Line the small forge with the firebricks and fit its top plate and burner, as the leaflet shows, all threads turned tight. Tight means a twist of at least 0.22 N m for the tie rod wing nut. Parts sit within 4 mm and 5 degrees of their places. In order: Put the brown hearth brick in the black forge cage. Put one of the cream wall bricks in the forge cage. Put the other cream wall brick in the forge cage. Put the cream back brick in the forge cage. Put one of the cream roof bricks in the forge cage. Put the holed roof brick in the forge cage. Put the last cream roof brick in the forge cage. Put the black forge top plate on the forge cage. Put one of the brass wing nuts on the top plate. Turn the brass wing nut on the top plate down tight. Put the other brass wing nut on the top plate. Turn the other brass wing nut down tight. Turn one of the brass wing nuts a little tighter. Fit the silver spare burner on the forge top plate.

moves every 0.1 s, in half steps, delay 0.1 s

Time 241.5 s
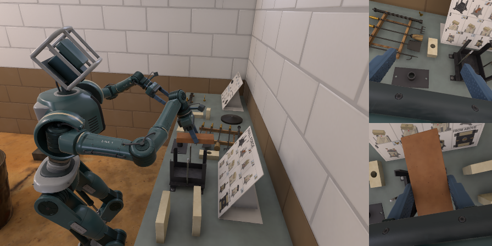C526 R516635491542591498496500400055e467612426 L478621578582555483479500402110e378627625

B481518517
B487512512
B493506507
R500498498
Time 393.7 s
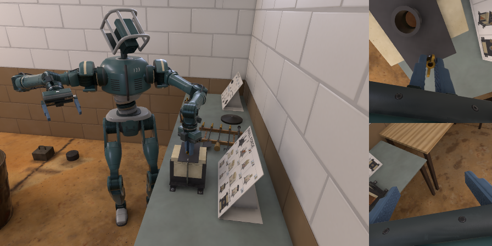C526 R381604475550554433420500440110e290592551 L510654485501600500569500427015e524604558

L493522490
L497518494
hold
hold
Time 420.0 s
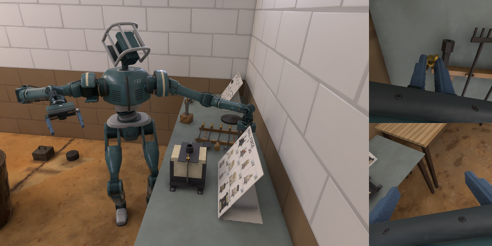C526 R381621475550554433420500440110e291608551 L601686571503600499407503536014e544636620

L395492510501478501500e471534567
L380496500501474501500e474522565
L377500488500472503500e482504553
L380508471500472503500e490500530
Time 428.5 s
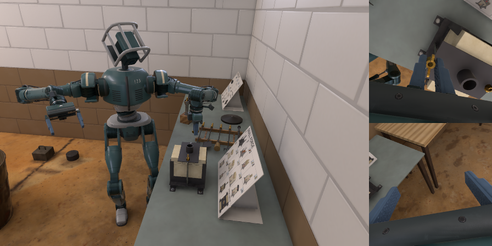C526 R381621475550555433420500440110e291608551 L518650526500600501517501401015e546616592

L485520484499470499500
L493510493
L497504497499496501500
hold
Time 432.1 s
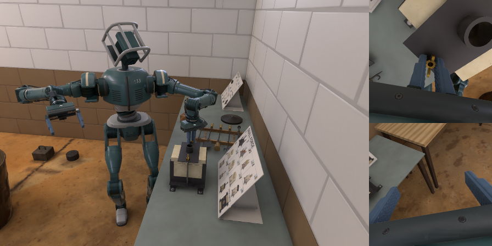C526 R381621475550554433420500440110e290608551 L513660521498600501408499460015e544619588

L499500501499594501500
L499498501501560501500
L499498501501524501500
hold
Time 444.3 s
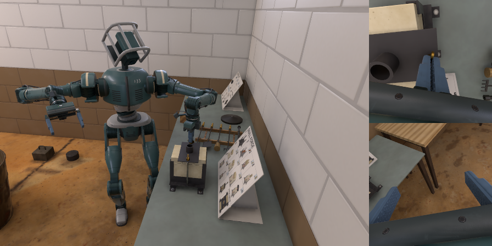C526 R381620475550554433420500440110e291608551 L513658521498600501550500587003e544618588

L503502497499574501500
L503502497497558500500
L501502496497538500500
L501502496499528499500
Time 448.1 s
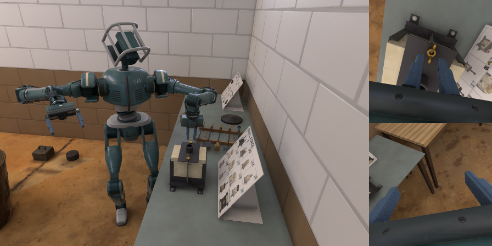C526 R381621475550554433420500440110e291608551 L513653519497600502600502507024e543616585

L495486463501394499500e489472472
L495494457501394499500e484488466
L495498457501394499500e481496463
L495500457501394499500e479502464
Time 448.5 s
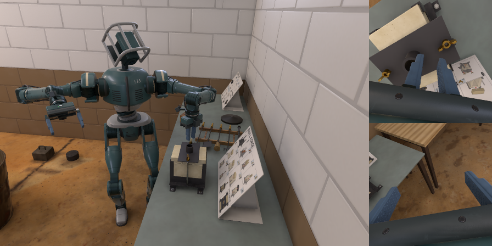C526 R381620475550554433420500440110e291608551 L512649511497600502568500573024e540612578

L494500456501394499500e477502461
L494500456500396497500e475498460
L494500456501396496500
L494500456500394497500
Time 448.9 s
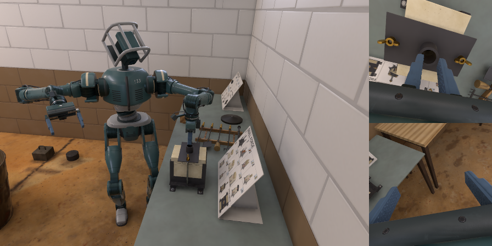C526 R381621475550555433420500440110e291608551 L511649502497600502498498600024e535612570

L494500456501394499500
L495502457501394499500
L494504459500394497500
L494512459500400497500
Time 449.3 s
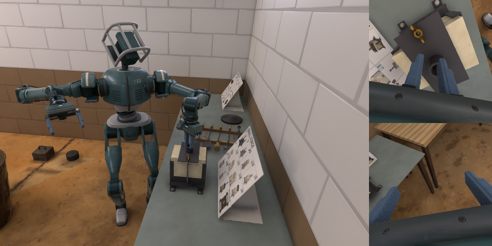C526 R381621475550554433420500440110e291608551 L509649492497600503429496570024e529611562

L495522463500410497500
L496524473501428499500
L497518480500448497500
L497510489499470499500
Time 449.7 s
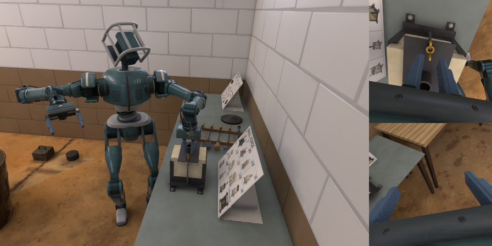C526 R381621475550555433420500440110e291608551 L508653485497600502401497512024e523612556

L499506496500488500500
hold
hold
hold
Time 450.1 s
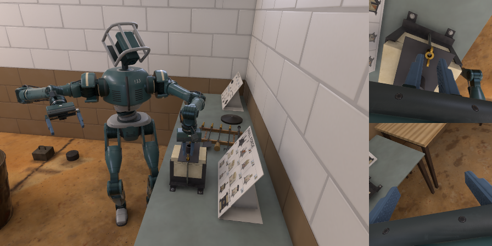C526 R381621475550554433420500440110e291608551 L508655483497600502400498498024e522613555

L504508499500502500490
L506516497
L503520497
L500516497
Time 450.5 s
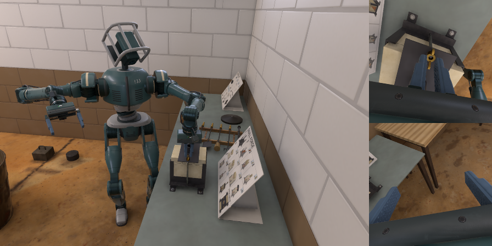C526 R381621475550554433420500440110e291608551 L509657483497600502400497499014e522613555

hold
hold
L499500501500500500486
hold
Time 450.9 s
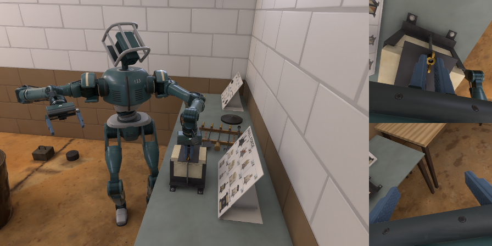C526 R381621475550554433420500440110e291608551 L509658483497600502400498499014e522614555

hold
hold
hold
hold
L500502500500532500500
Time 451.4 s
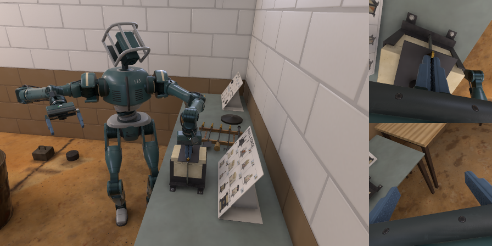C526 R381621475550554433420500440110e291608551 L508658483497600502400497499003e522614555

L501502499499562501500
L501502499499576501500
L501502499499576501500
L501502499497578500500
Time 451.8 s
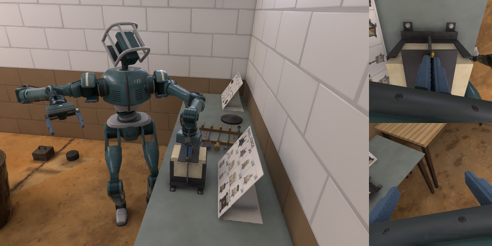C526 R381621475550554433420500440110e291608551 L508658483498600503409497540003e522614555

L501502499497574503500
L503502500499556501500
L503502500499538501500
L503502500497530500500
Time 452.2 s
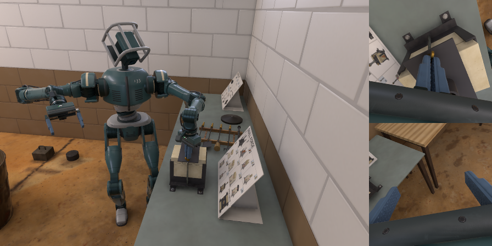C526 R381621475550554433420500440110e291608551 L508658483498600502436497576003e522613555

L503502500499528501500
L500500500500496500500
hold
hold
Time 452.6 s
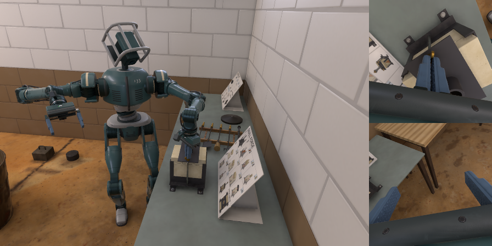C526 R381621475550554433420500440110e291608551 L508658483498600502441497581003e522613555

hold
hold
L500500500500528500500
L500500500500552500500
L500500500500542500500
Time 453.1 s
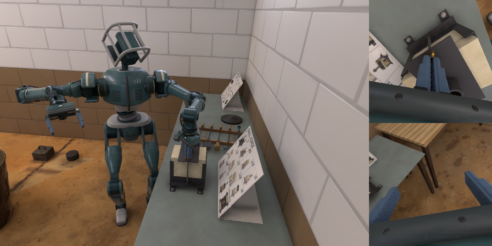C526 R381621475550554433420500440110e291608551 L508658483498600502446497584003e522613555

L500500500500518500500
hold
hold
L500500500500504500510
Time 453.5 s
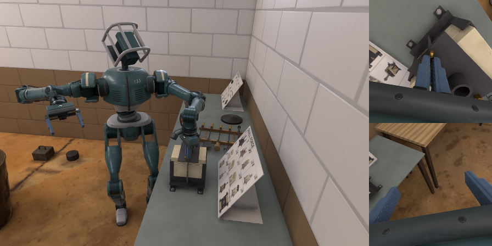C526 R381621475550554433420500440110e291608551 L508658483498600502462497592005e522613555

L500500500500504500507
hold
hold
L500494500500500500512
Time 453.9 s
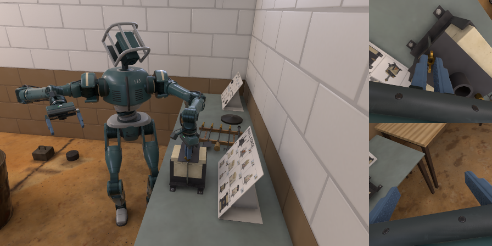C526 R381621475550554433420500440110e291608551 L508658483498600502463497593012e522613555

L500482500
L500470500
L500468500
L500468500
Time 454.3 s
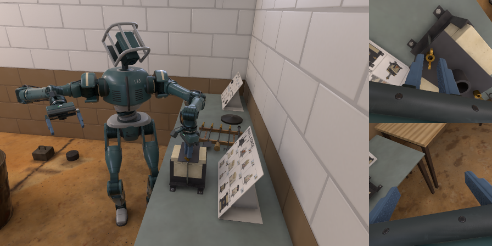C526 R381621475550554433420500440110e291608551 L508655483498600502463497593024e522611555

L500470500
L500476500
L500488500
hold
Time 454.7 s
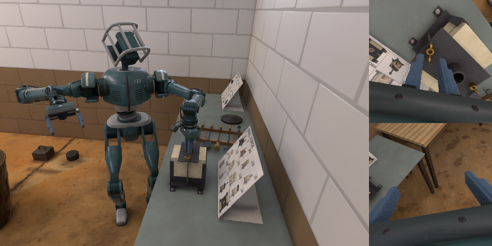C526 R381621475550554433420500440110e291608551 L508649483498600502463497593024e522608555

hold
hold
R528514515501484501500 L496492510494488511500
R559530532501468501500 L494482520488476520500
R584544547503454503500 L495474530484466527500
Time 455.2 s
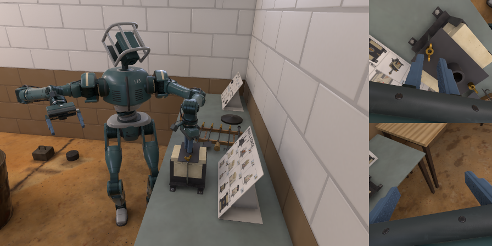C526 R383622476553555435422500437110e291609551 L508648483495600501460498592024e523608556

R597550554501446504486 L492470532480460531500
R601554558501442504500 L494466534475456532500
R601554561503442503460 L497464534474456531518
R600554560503442503463 L497464534471458528500
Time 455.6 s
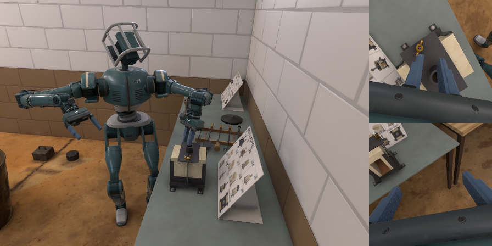C526 R402632488571557459451499413098e295613543 L507641490477596482437499577024e535612570

R597554559501442504500e558530436 L495464532470458526540
R590550555501446504500 L500464531467458524540
R576542549500454503500 L502462531466458519540
R556534538500466503500 L504460533463456516540
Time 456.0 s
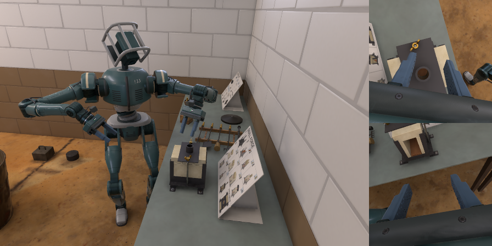C526 R422643500580559492490500400062e307620530 L506634497470583453416500554052e545615589

R535522525499478501500 L504460533463458514540
R517510512499488501500 L504464530466462511540
R506502503500496500500 L504468527470466509500
L504476521477474508500
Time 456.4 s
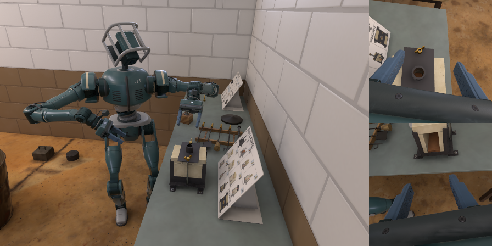C526 R431648507580560507509500400061e315624524 L507626504482565426403502525088e549613608

L503484514484484504500
L500492506
L500498500499498501500
L500500500
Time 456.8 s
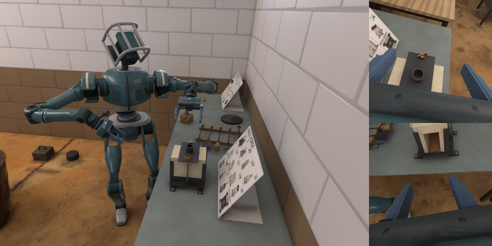C526 R431647506580560507509500400061e315624524 L507622507490555417401501512110e549612616

hold
B499500501
B494502509
B485505523
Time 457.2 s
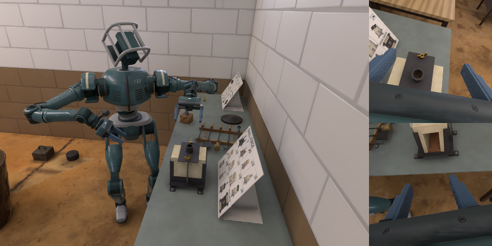C526 R431647506580560507509500400061e315624524 L507622508490555417401500512110e549612616

B474508539
B465511553
L500498503 B458513564
B454513570
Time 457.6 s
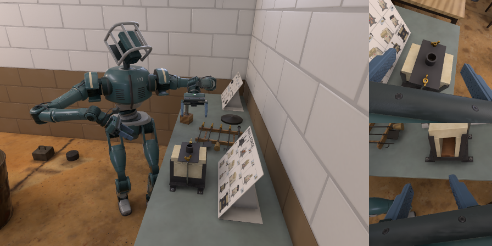C526 R442648519579560516519500402061e325624525 L518622528499555417400500501110e548612640

B453513571
R498500501 B455512568
B461511561
B468510549
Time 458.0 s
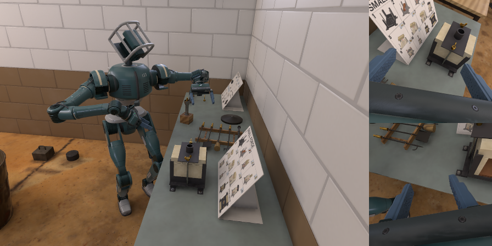C526 R460647547574560531539500408061e344624529 L532622572516555418402500481110e539612688

B478507535
B489504518
B496503508
B498506510
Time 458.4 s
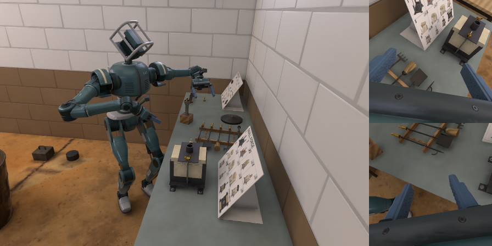C526 R467647564570560539549500413061e354624532 L536622596525555420405500470110e530612712

B495513521
B491520533
B488526542
B485530549
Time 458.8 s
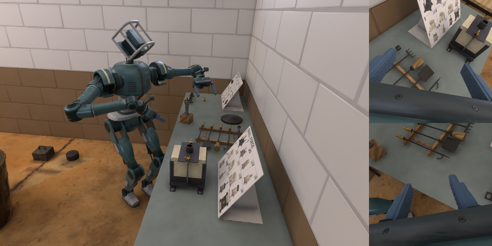C526 R474648571567560543554500416061e363624534 L542622607529555422406500465110e529612723

B484533553
B483534556
B483534557
B484533555
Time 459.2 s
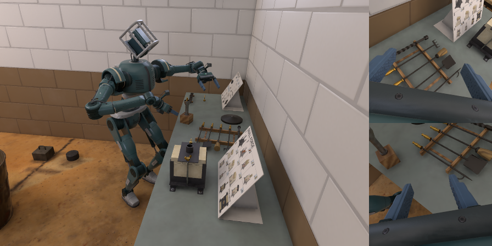C526 R492648597560560553566500425061e388624542 L553622642541555427413500451110e523612754

B485531551
B487527544
B490522536
B493515526
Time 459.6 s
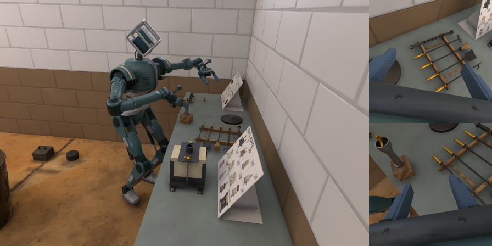C526 R505648624551560561577500436061e410624554 L559622678551555434421500438110e511612784

B496509515
hold
hold
hold
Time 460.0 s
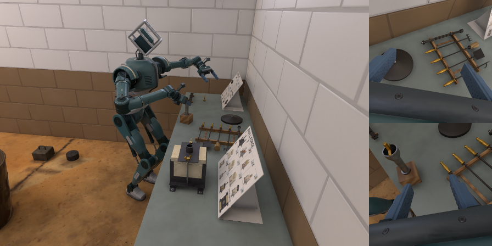C526 R508647633548560564580500440061e418624559 L559622691555555437425500434110e507612794

hold
hold
R502512524500486500500
R505526550500472500500
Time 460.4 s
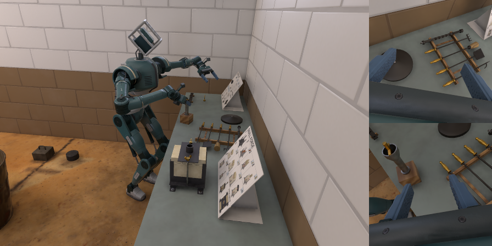C526 R508647633548560564580500440061e417624558 L559622690555555437425500434110e507612793

R509538575500460502500
R509544585498454500500
R508548591498450500500
R508546589500450500500
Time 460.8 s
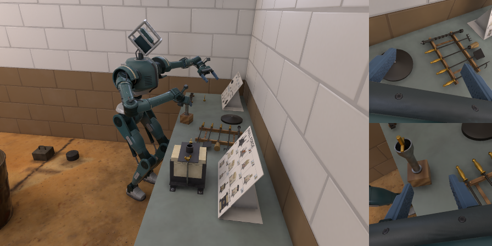C526 R510654647529560574593500463061e431630564 L559622690555555437425500434110e507612794

R507540581500454500500
R506536567500462500500
R503526548498472500500
R502516530500482500500
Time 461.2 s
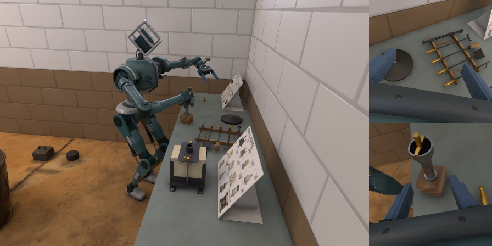C526 R511663664503560580600500496061e447637576 L559622690555555437425500434110e507612794

R501508514500492500500
hold
hold
hold
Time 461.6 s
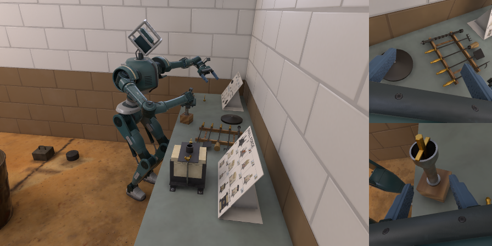C526 R511665668497560580600500504061e451638580 L559622690555555437425500434110e507612794

hold
R500520526500496500496
R501538550500494500493
R498544556500494500500
R499538544498496500497
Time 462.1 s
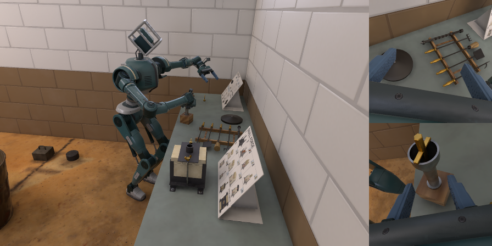C526 R511669673495560580600500507054e453640583 L559622690555555437425500434110e507612794

R498538536
R498536530500498500500
R496534524
R499528518
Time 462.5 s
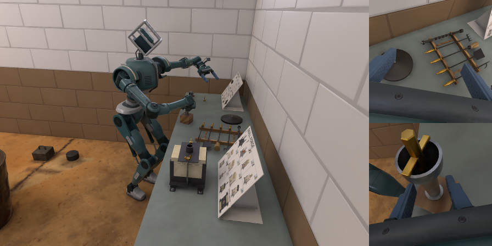C526 R510677681493561579600500509051e456644589 L559622690555555437425500434110e507612794

R499516512
R500506504500500500497
R500500500500500500497
R500500500
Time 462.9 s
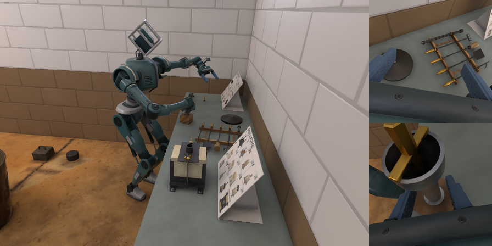C526 R510681684493560579600500509048e456646591 L559622690555555437425500434110e507612794

hold
hold
R500500500500500500460
R500500500500500500460
R500500500500500500461
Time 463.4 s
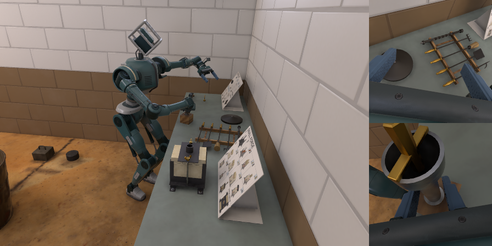C526 R510681684493560579600500509035e456646591 L559622690555555437425500434110e507612794

hold
hold
hold
R500492500
R500476500
